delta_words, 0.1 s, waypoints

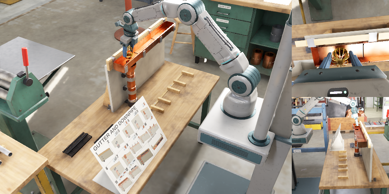R -132 821 1399, -16 98 10, 53 0 85, 56. Base. Camera 1211, -2 64 77, 100 4 0

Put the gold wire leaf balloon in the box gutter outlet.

R down 9 tipleft 1 close 12 B500500500
